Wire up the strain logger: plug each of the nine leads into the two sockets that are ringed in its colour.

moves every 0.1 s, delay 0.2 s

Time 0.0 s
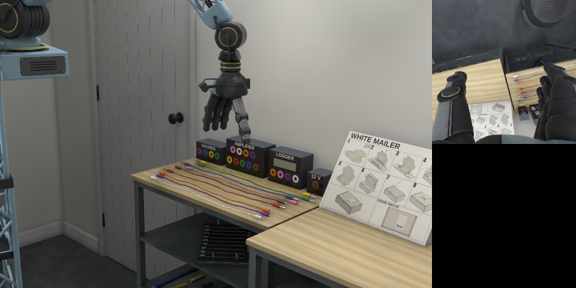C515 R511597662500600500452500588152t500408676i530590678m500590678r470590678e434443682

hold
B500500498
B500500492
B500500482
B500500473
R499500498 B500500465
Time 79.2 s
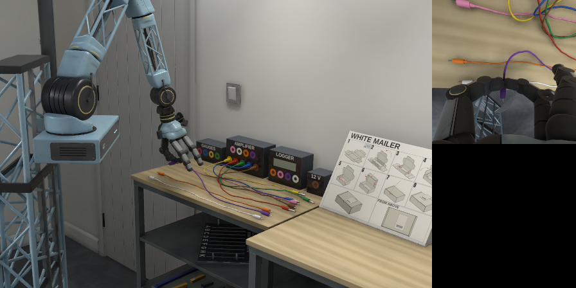C515 R464663795517598507581490442000t500488658i530603672m500509660r470603672e423485770

R518494496499463502500
R521494494499461502500i500497502m500479486r500497502
R519495495499463501500
R518496497499464501500t500514491i500497502m500477485r500497501
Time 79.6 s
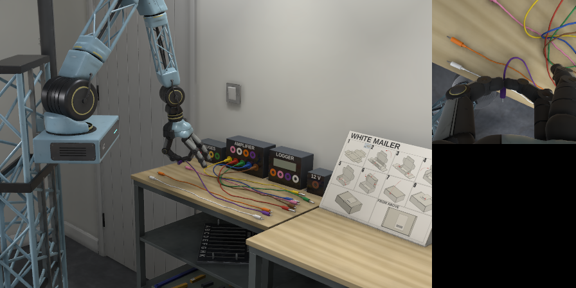C515 R470661794511599512599491486000t500488658i530601673m500509660r470601673e436483758

R518496498499464501500e526503476
R520496498499465501500t500515490i500497501m500476483r500497501e524504478
R519496499499465501500e524506479
R520496500499465501500i500498501r500498501e523507480
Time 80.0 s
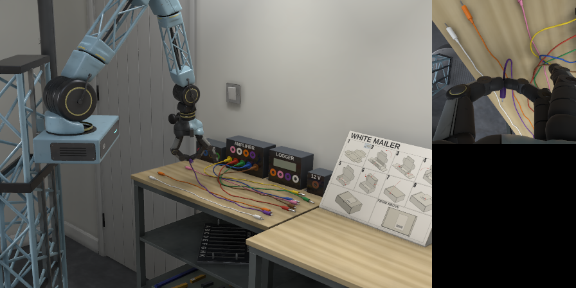C515 R478659792503599513592492539000t500488658i530598675m500509660r470597675e447484748

R520496500499465500500
R520497501499465500500
R520497502499465500500
R521498503500465499500
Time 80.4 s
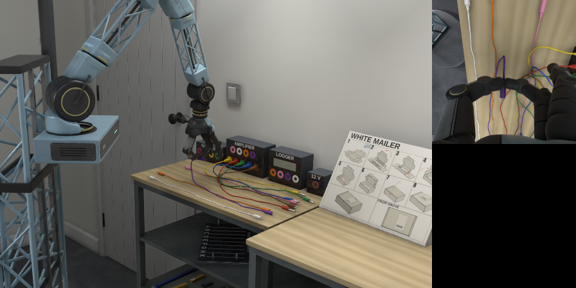C515 R486657792496599511560494580000t500488658i530596676m500509660r470596676e456488741

R520498503500465499500
R520498504499465499500
R520498505499465499500
R520498506500465499500
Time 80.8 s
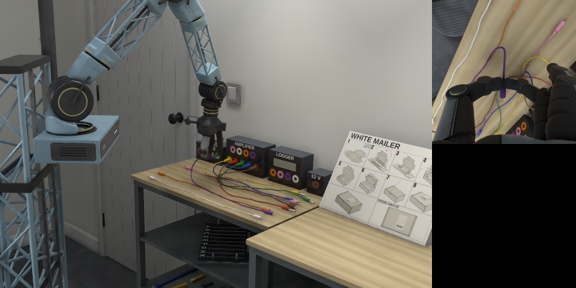C515 R495656793492599506512495599000t500488658i530595676m500509660r470596676e464492736

R520498506500465499500
R521498507500465498500
R524499510500466498500
R532499515500470499500
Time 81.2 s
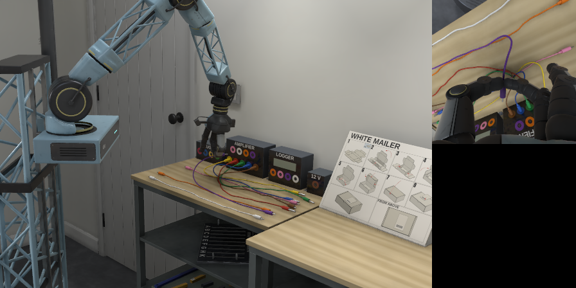C515 R504655795492600501461496592000t500488658i530595676m500509660r470596676e471498732

R538500519500477499500
R539501522500488499500
R533505523
R524512519t500515491i500499500m500477484r500499501
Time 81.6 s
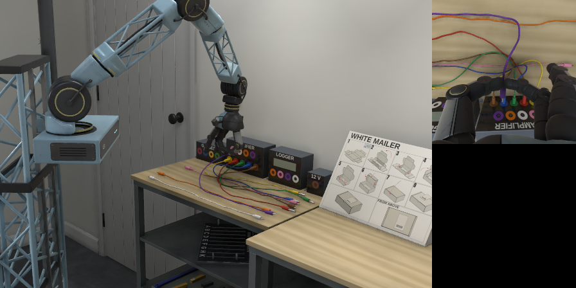C515 R518655802493600498428497569000t500488658i530595676m500509660r470596676e479508733

R516517513
R510517509i500499500
R506513506t500514491i500499500m500479485r500498500
R503508503t500510494i500497501m500483490r500497501
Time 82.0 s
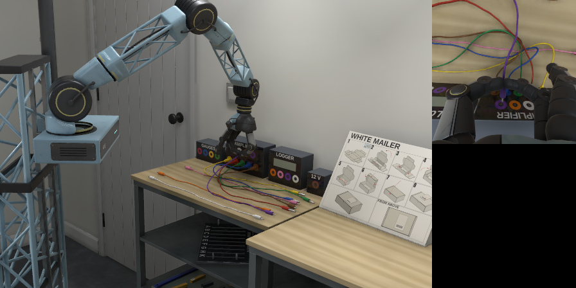C515 R527660809493600498428497569000t500488658i530594676m500509661r470595676e484517738

R501503501t500508495m500487492
R500500500i500499500r500500501
Ri500501500r500501500
hold
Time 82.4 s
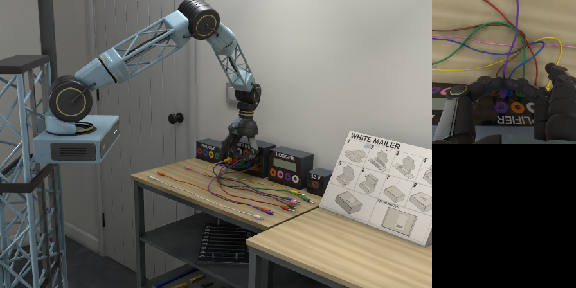C515 R529663810494600498428497569000t500488658i530592677m500509661r470592677e485519739

hold
R503499502501499500500
R507499504i500501499r500501499
R508500504
R506500504
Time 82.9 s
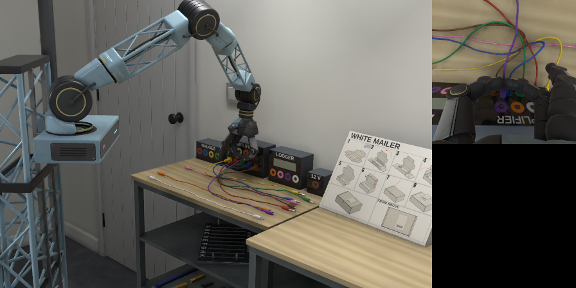C515 R530663811494600499427496568000t500488658i530593677m500509661r470593677e485520738

R505499505
R504499505
R503500504
R502499502500500500500t500509495m500486492
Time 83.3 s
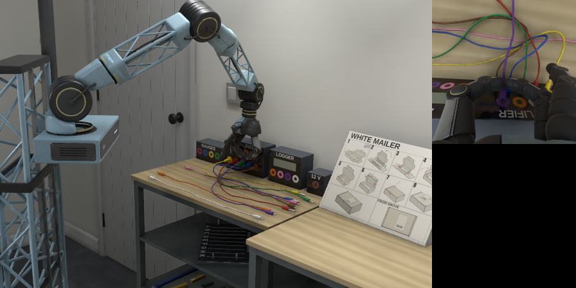C515 R532663813494600499427496568000t500488658i530594676m500509661r470594676e486522740

Rt500510494m500484490
R501499501t500512493m500482488
Rt500513492m500480487
R502498502502499498500t500512492m500481487
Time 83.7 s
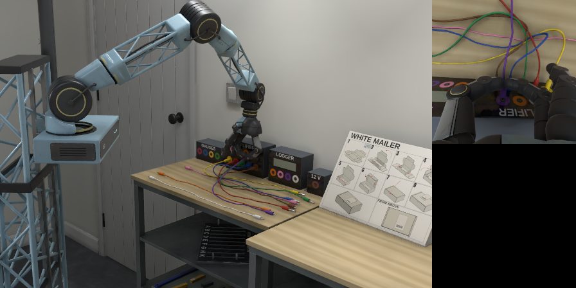C515 R533663813493600498427496568000t500488659i530594676m500509661r470594676e486522740

R503497503504498496500t500511493m500482489
R503496505506498495500t500510494m500484490
R503496505505498495500t500509494m500485491
R506495508504499497500t500509494m500486491
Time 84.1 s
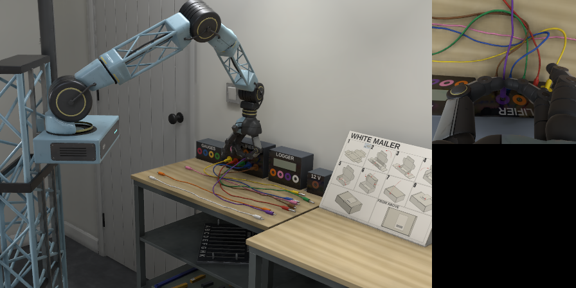C515 R533663814497600502426496567000t500488659i530594676m500509661r470594676e485520738

R510495511
R511496511t500509494m500487492
R513496513
R515496515501500498500
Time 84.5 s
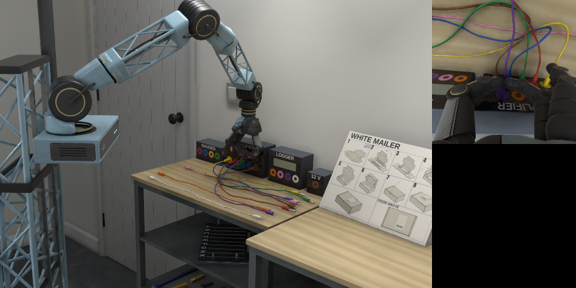C515 R534662815499600505425496566000t500488659i530594676m500509661r470594676e486520738

Rt500508495m500488493
R510497510
R505498505
R502499502
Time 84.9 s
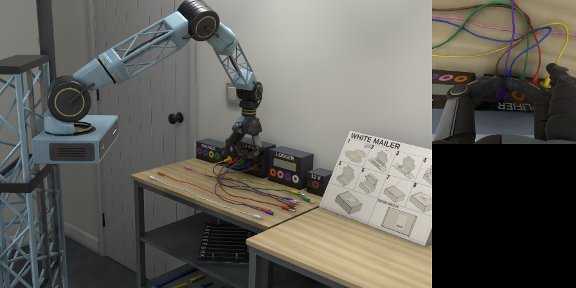C515 R534662815499600504425496566000t500488659i530594676m500509661r470594676e485520738

R499499499
R498500498
hold
hold
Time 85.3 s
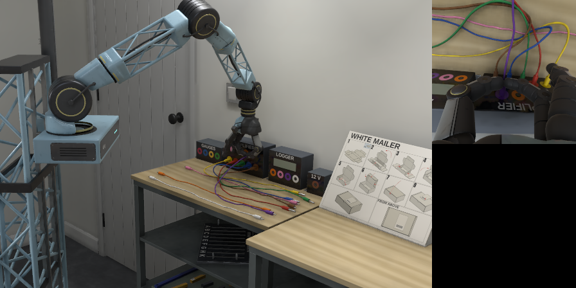C515 R534662815500600506425497566000t500488660i530594676m500509661r470594676e485518738

R499499499i500501500r500501500
R500499499t500504496i500508496m500493495r500508496
Rt500497498i500517491m500502497r500517491
R499498499t500492498i500522487m500509498r500526484
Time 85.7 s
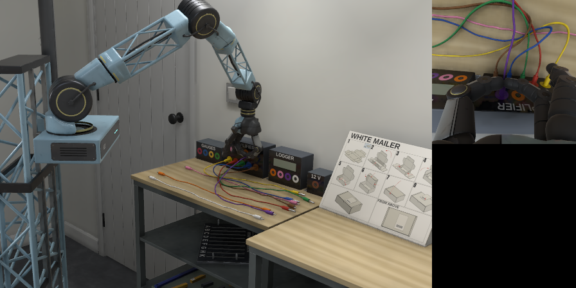C515 R534662815500600505425497566000t500488660i530595676m500509661r470595676e485518738

R498490498t500491499i500517489m500510500r500521486
R496481497500499500500i500514490m500508501r500514489
R485479497500496500500t500497500i500510492
R472484498500491500500t500501500i500506495m500499500
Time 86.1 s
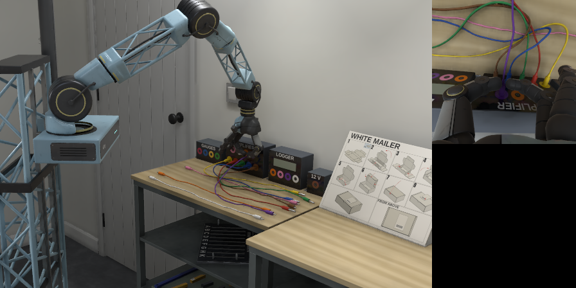C515 R533659815501600506425497566012t500481658i530617663m500517660r470620661e483516736

R460492501500482501500
R453498502499475501500i500502498r500503497
R450502502499472501500
R448503503499472501500r500503497
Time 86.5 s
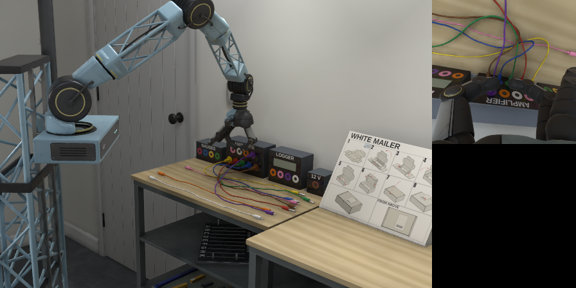C515 R520654814499600505414497550013t500481658i530622659m500517660r470622659e479508734

R448504503499472501500r500504496
R449504502499472501500r500504496
R449505503499472500500
R448506503499472500500r500504496
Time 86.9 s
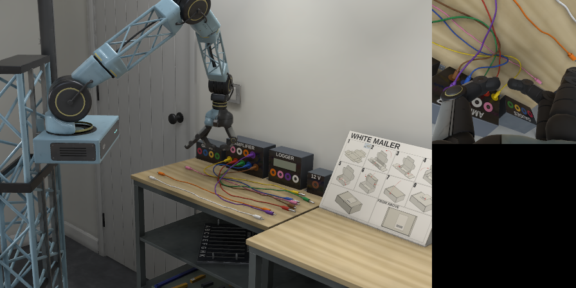C515 R498655816497600503401497511013t500481658i530623659m500517660r470622659e476505735

R448507503499473501500r500503497
R449508502499473501500
R449509502499472500500
R449509503499473500500
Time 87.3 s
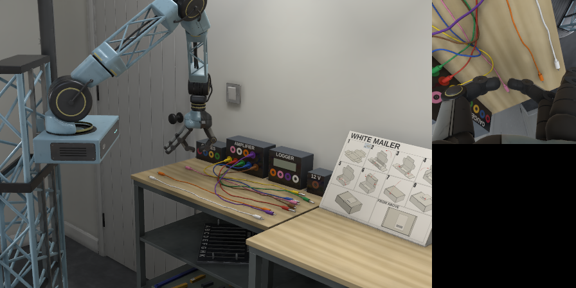C515 R477658817497600500405497470013t500481658i530623658m500517660r470622660e473504740

R452509503500475500500
R457509502500479501500r500503497
R467507501499487501500
R478504501499494500500
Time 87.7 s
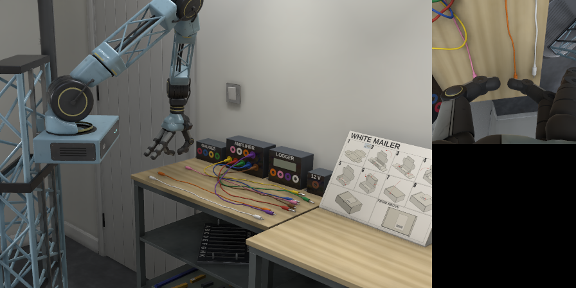C515 R456662818498600498423497436013t500481658i530623658m500517660r470621660e470504748

R489502500500498500500r500503497
R495501499
hold
R500500500r500503497
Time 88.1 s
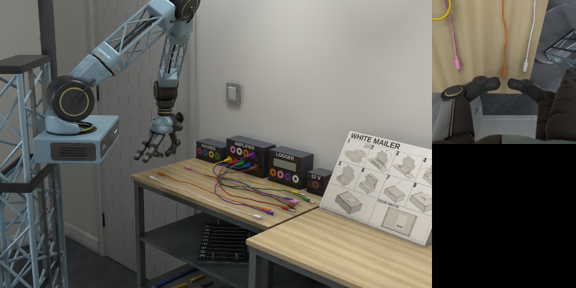C515 R447664819498600498430497429013t500481658i530623658m500517660r470620661e468504751

hold
Rr500503497
Rr500507494
Rr500507494
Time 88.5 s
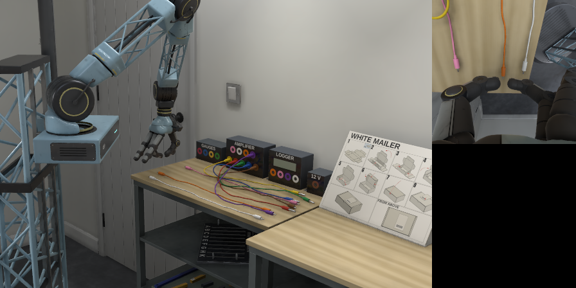C515 R447664819498600498429497429013t500481658i530623658m500517660r470618663e468504751

R500501500r500508493
R500508498r500503497
R500517497
R501526496
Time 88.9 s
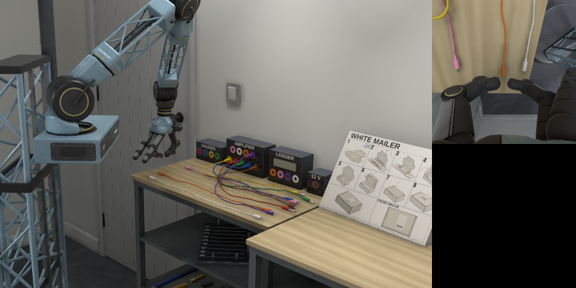C515 R447665819498600498429497429013t500481658i530623658m500517660r470625657e468505752

R501532496
R501532496
R500527498
R500519499
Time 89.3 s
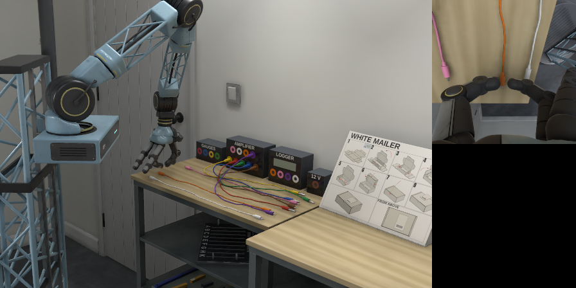C515 R448678817497600497429496429013t500481658i530623658m500517660r470625657e471512759

R499513499t500502500i500502498m500498500
R500507499499501499500t500505500m500495500
hold
R500499500498500499500t500505500i500502498m500495500
